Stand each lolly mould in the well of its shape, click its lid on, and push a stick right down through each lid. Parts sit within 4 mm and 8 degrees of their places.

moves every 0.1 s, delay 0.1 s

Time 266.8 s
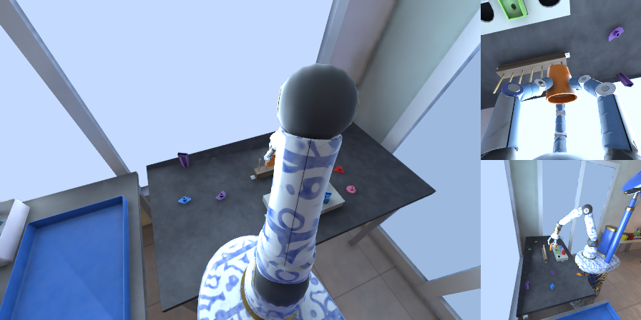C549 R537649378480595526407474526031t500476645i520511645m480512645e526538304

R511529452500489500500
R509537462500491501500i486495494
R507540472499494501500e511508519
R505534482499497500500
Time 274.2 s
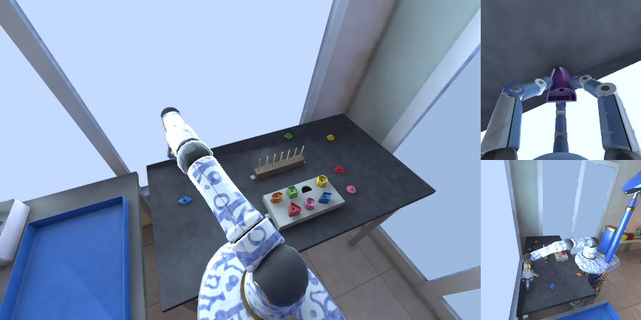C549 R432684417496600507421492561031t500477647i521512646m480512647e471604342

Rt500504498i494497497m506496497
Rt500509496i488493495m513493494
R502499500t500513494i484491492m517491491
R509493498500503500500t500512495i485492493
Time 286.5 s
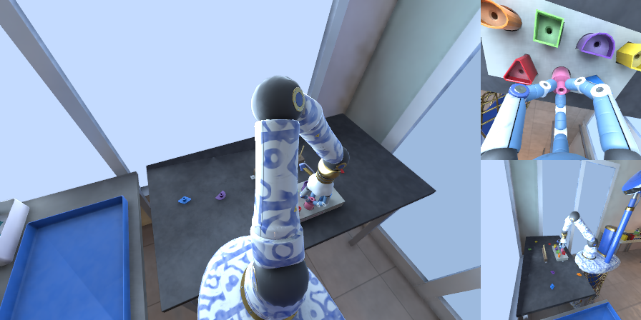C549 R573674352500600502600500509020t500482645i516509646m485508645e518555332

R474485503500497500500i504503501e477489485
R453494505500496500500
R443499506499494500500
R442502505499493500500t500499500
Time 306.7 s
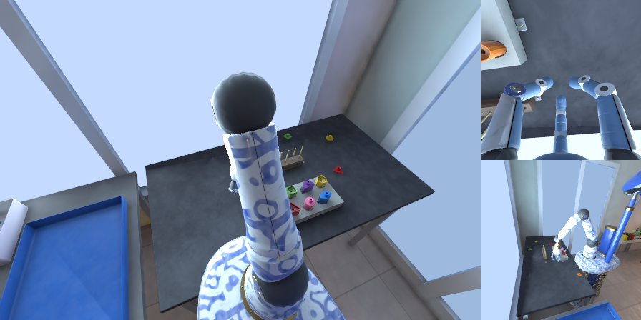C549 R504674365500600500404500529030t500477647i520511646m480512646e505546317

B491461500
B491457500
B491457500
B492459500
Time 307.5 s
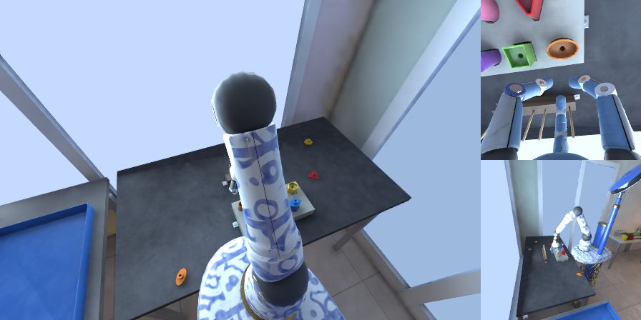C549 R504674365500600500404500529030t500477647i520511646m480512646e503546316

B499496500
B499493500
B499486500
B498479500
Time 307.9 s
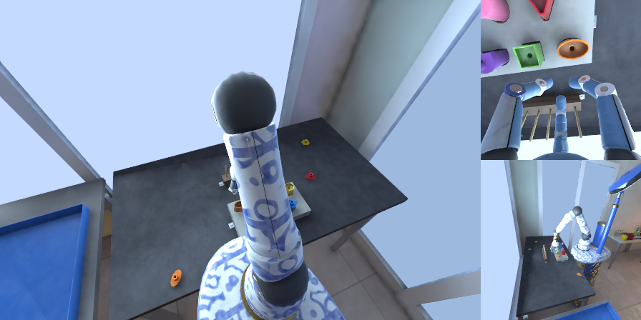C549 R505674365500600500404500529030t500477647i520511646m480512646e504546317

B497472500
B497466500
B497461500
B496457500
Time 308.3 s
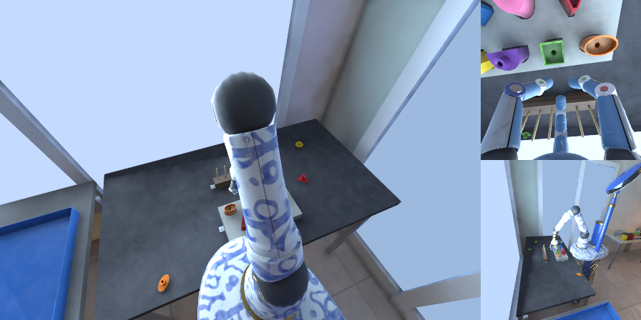C549 R504674365500600500404500529030t500477647i520511646m480512646e503546317

B495453500
B495451500
B495447501
B495447500
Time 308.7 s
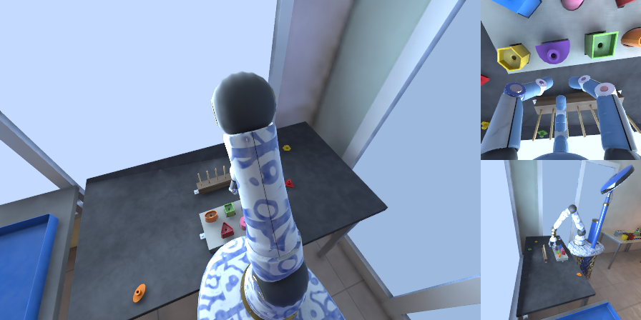C549 R504674365500600500404500529030t500477647i520511646m480512646e506546318

B495446500
B495447500
B495449500
B495451500
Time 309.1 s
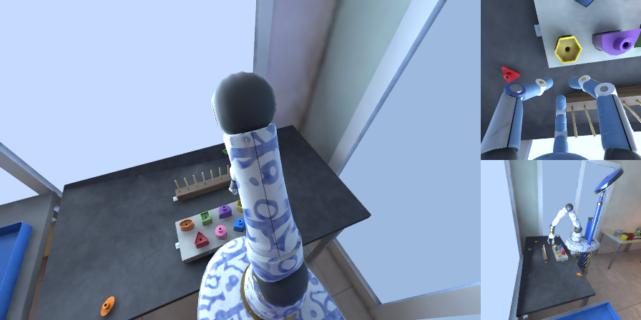C549 R504674365500600500404500529030t500477647i520511646m480512646e505546317

B495453500
B496458500
B497463500
B497468500
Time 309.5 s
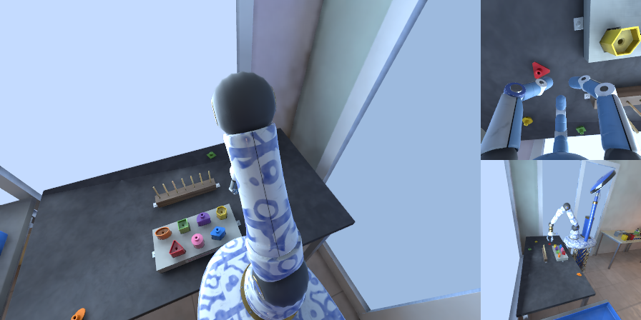C549 R504674365500600500404500529030t500477647i520511646m480512646e504546317

B497474500
B498480500
B499487500
B499494500
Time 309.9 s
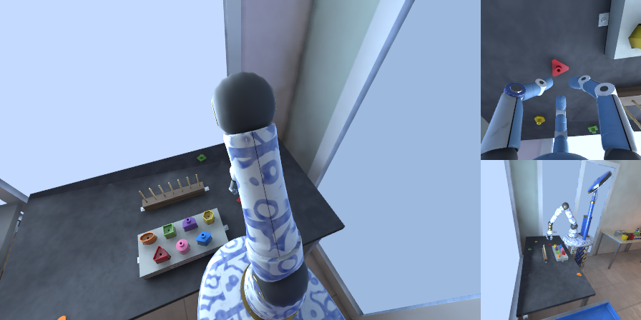C549 R504674365500600500404500529030t500477647i520511646m480512646e503546317

hold
hold
hold
hold
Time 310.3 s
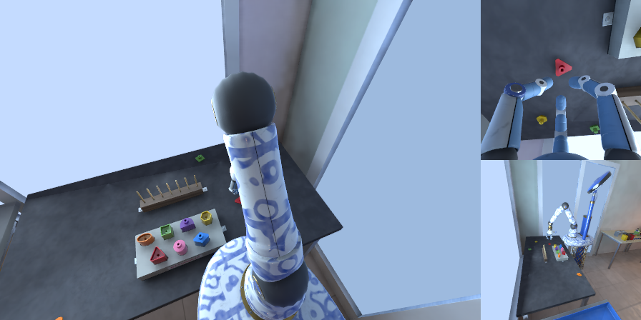C549 R504674365500600500404500529030t500477647i520511646m480512646e503546316

hold
R499514500
R499528500
R499536500
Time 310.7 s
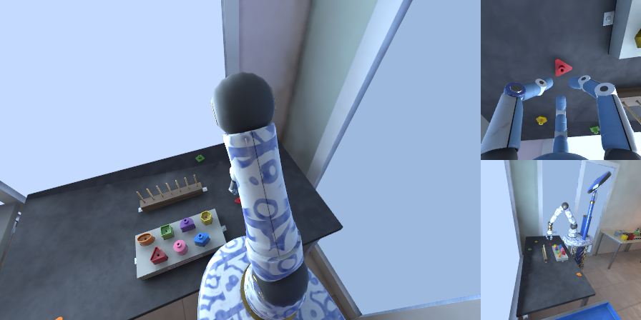C549 R504679365500600500404500529030t500477647i520511646m480512646e502549321

R498538499500501500500
R499533500
R500524500500500500500
R500512499
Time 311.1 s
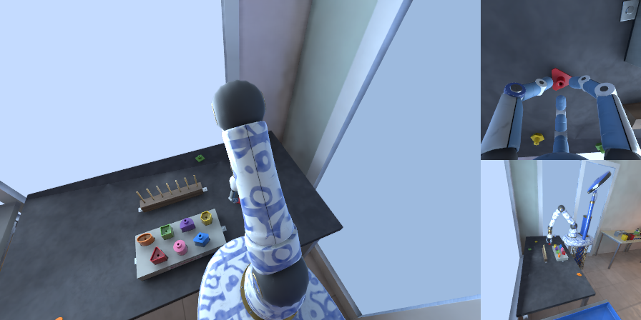C549 R504694365500600500405500530030t500477647i520511646m480512646e501558331

R500504500
R500500500
hold
hold
hold
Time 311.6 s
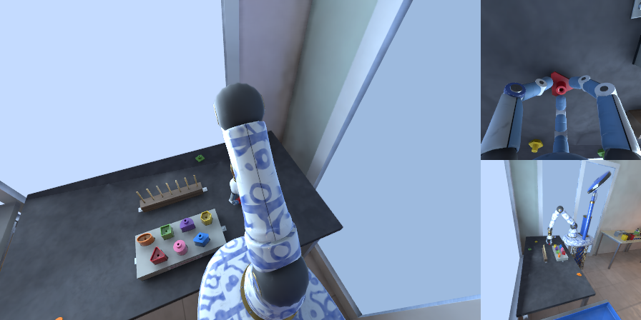C549 R504696365500600500405500530030t500477647i520511646m480512646e501559332

Rt500506499i495498500m504498500
Rt500512499i490495500m509495500
Rt500511500i490494500m510494500
Rt500503499i496497498m504498498
Rt500506497i491494495m509495495
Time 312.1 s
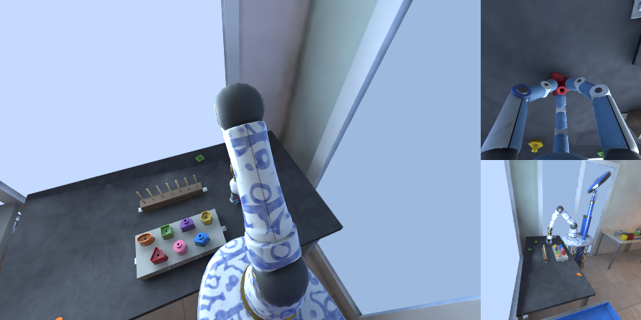C549 R504696365500600500405500530013t500487647i513508647m487508647e501559332

Rt500511493i485492490m514492491
R499493499t500512494i485492491m514492492
R498480498500498500500
R491467492500496500500m514492492
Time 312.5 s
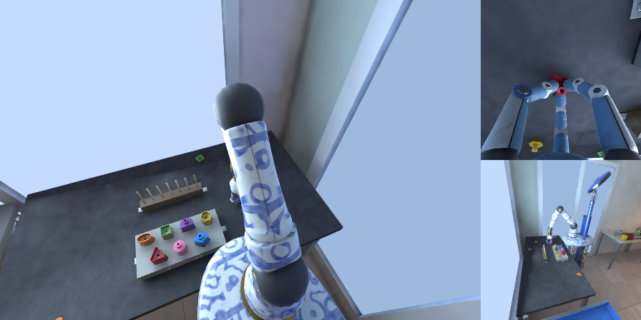C549 R503693364500600500404500529011t500488645i512506646m488507645e501556329

R480458482500493500500
R469458472500490499500
R462464466499488499500
R457472463499487500500
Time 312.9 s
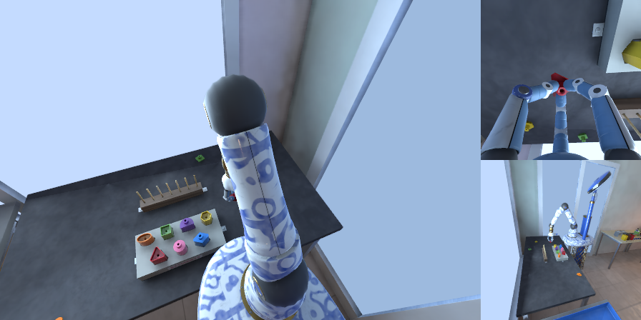C549 R493676356501600500402500518011t500488645i512507646m488507645e499544310

R455477461499486500500
R454481458499486500500
R453485458499485500500
R453490458499485500500
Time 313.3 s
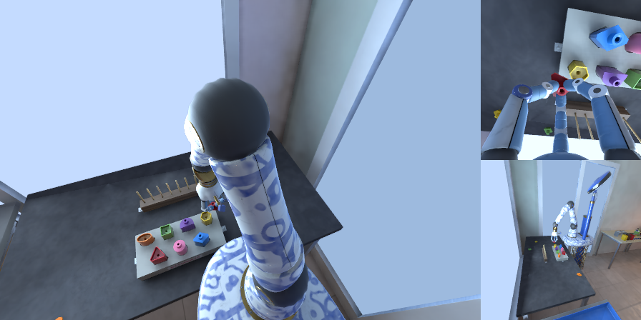C549 R476667341501600500400501500011t500488645i512507646m488507645e498539298

R452493458500486501500e489499480
R451496457499486501500
R451500457499487500500
R454506459499489500500
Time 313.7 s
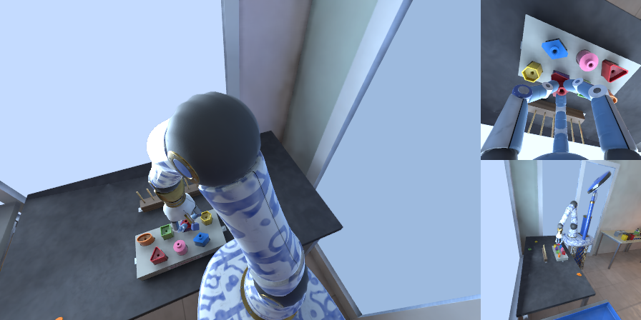C549 R454664322501600500403501477011t500488645i512507646m488507645e494539289

R457511461499491501500
R465514469499494501500i485494492m514491492
R476516479
R487513489
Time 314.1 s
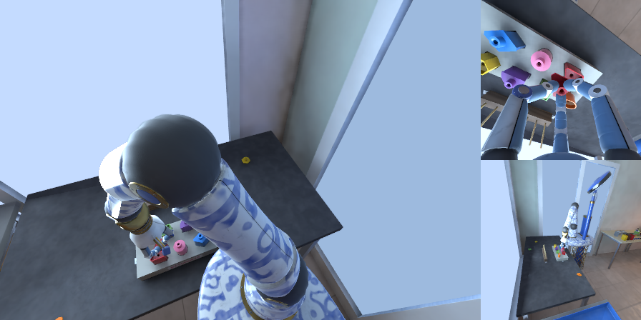C549 R436668306502600500407502464011t500488645i512507646m488507645e483543285

R495506496
R499501500500500501500
Ri487491492m515493492
hold
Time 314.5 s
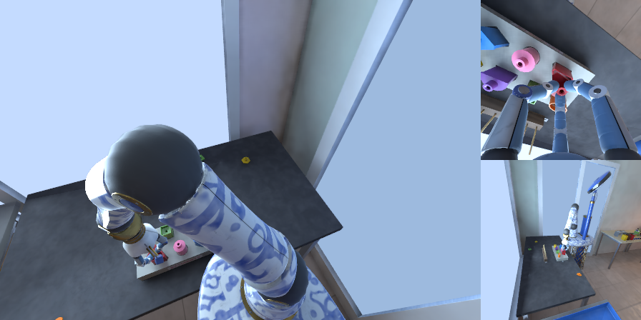C549 R433671303501600500407501464011t500488645i511508646m487506646e479545285

hold
R501504501501496500500
R501508501502494500500
R501510501501496500500
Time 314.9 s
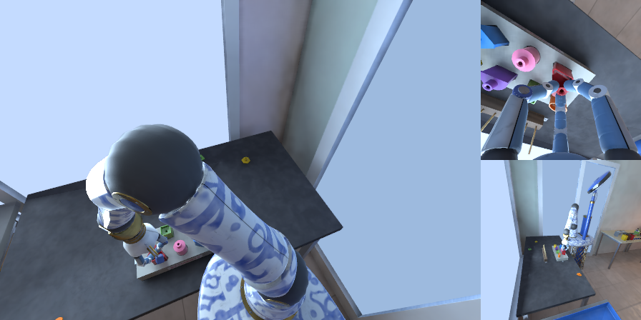C549 R433673304501600501408501461011t500488645i512507646m487507646e478546285

R501511501
R500512501
R500511500
R501511499
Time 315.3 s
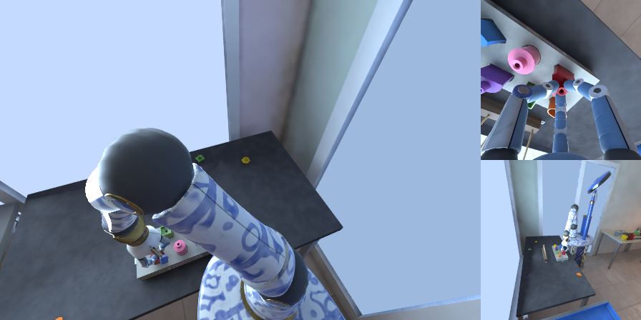C549 R433677304501600502409502459011t500488645i512507645m488506645e475548286

R500514500
R500514500
R500514500
hold
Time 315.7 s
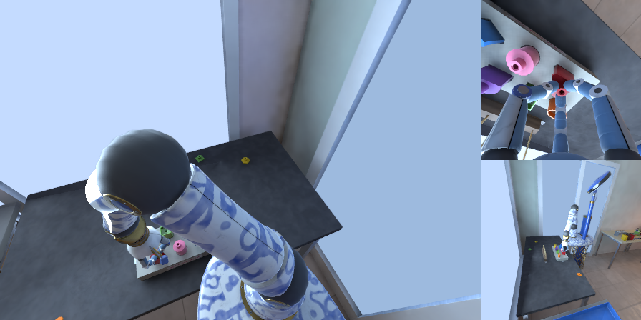C549 R432677304500600502409501459011t500488644i512507644m488507645e474548287

hold
R500507500t500505498i493495497m507496497
R500500500t500499500i499500500m501500500
R500499500i501500500m499500500
Rt500499500i501501500m499501500
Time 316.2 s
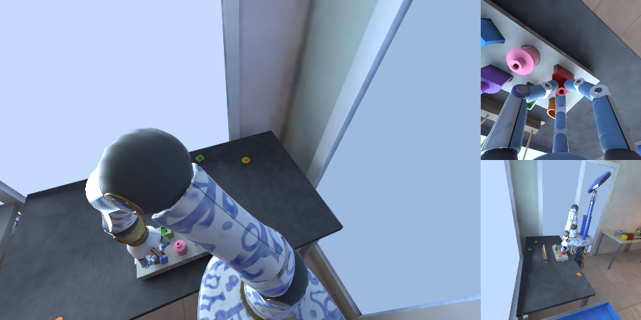C549 R433677304501600502409502459014t500486645i513508645m486507645e476547286

Rt500499500i501501500m499501500
R500498500t500498500i502501500m498501500
R499487499t500493500i506503500m495503500
R495477496t500492501i505503501m495503501
R478481485500499500500i504502501m496503501
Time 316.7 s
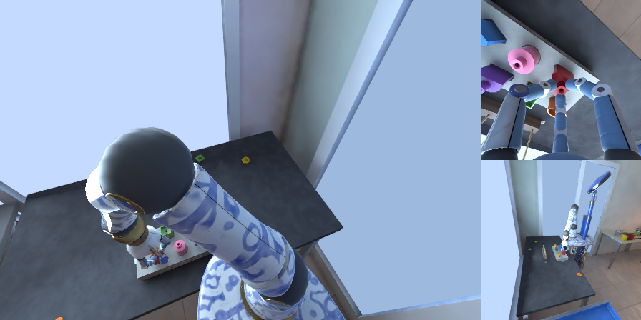C549 R432673304501600502409502459022t500481645i517510645m483509645e479545285

R459493473500498500500t500497501i502501501
R448504466500498500500e470519483
R448510465500498500500
R449514466499497500500
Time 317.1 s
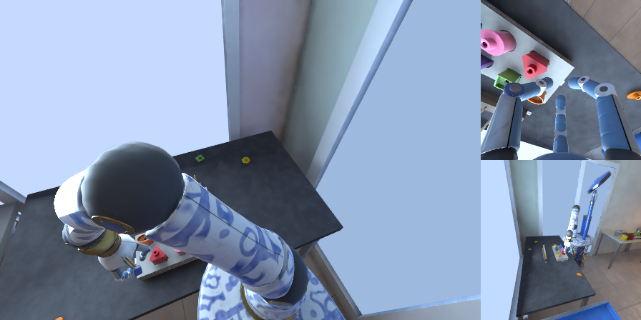C549 R415671292502600502410502456029t500477646i519511646m480511646e468552278

R449516466499497501500i501500500
R449516466499497501500
R450516466499497501500
R449518466499497502500
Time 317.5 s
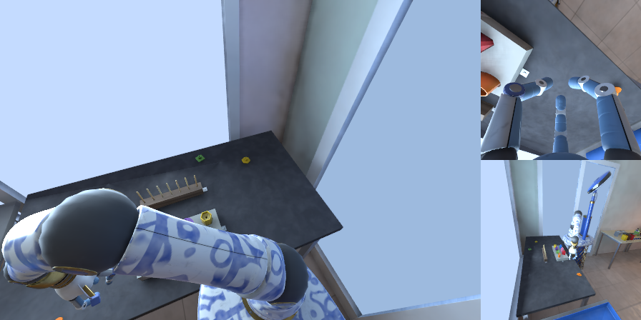C549 R395677279502600502412503453030t500477646i520511646m480511646e457563274

R449519466
R451518468500498501500
R456516471
R467513478499499502500
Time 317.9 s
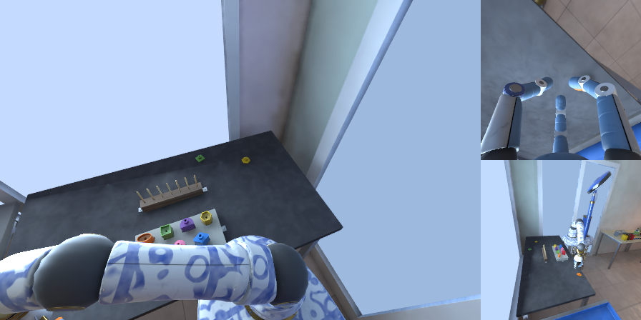C549 R372684264502600502414503449030t500477646i520511646m480511646e444585268

R477509486
R488505493
R496502498
hold
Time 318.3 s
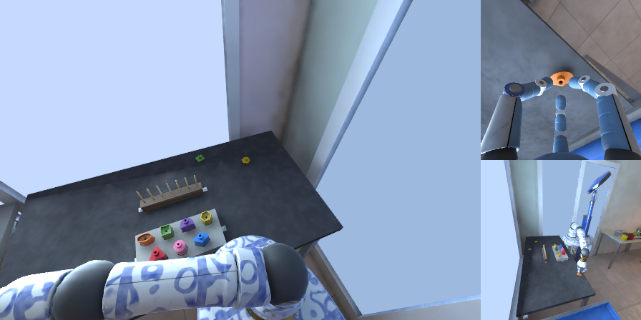C549 R362689257501600501414502448030t500477646i520511646m480511646e439603265

hold
R500508502
R499516503
R499517502
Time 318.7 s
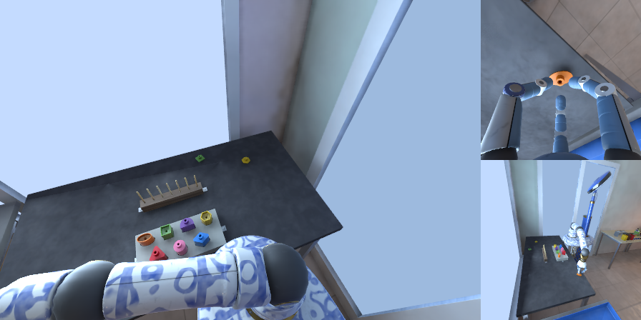C549 R362691257500600501414501448030t500477646i520511646m480511646e438605265

R500514500
R501508500
hold
hold
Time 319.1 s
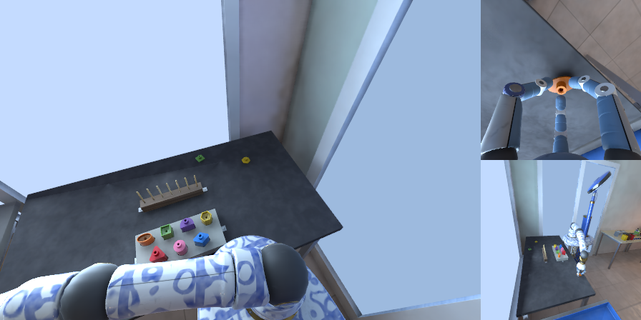C549 R362696258501600501414501448030t500477646i520511646m480511646e438608265

hold
Rt500502500i498499500m501499500
Rt500508500i493496500m506497500
Rt500511500i490495500m509495500
Rt500503500i497499500m503499500
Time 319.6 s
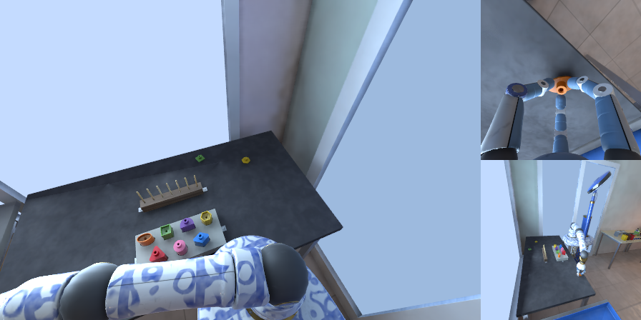C549 R361696258500600501414501448018t500484646i515509647m485509646e438608265

Rt500504498i494497497m506497497
Rt500508496i489493494m511494494
R501498501t500507497i491495496m508495496
R505492506500501500500t500507497i491495495m509495496
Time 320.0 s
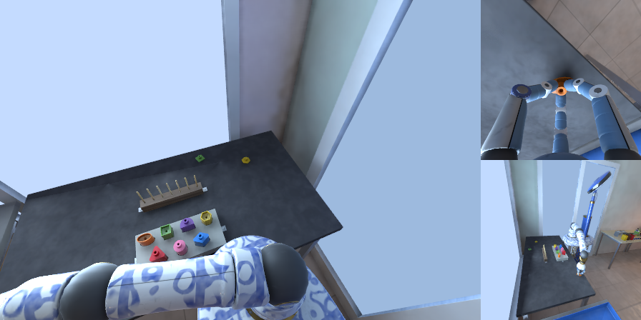C549 R362696258500600501414501448012t500486645i512507646m488507645e438607265

R512486513500504500500t500507497i490494495
R523481524500509500500i490494494m510495495
R532479535500514500500t500509496i488493493m512494494e516444510
R537477540500518499500t500510495i486492492m513493493
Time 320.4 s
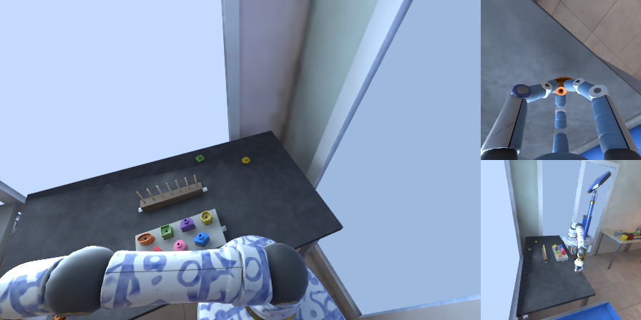C549 R371688268499600501408500460011t500487646i512507645m488507645e443587269

R539477542500521499500t500511495m514492492
R538478542500523499500i485492492
R538479542500524499500m514493492
R538480542500525499500
